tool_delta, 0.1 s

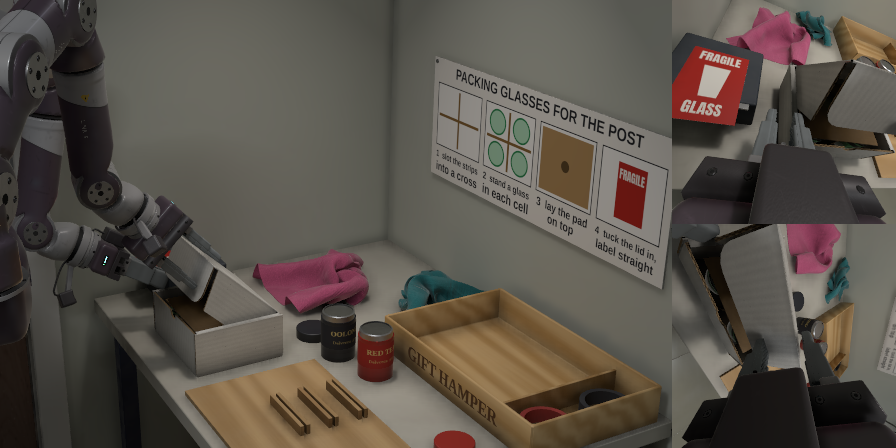R -206 676 1560, 60 73 34, 64 -68 36, 46. L -293 748 1681, 83 49 27, 39 -16 -91, 20. Base. Camera 838, 0 36 93, 100 -1 0

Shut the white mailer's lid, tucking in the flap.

R499486511497500500501 L498500501500499500500 B500500500
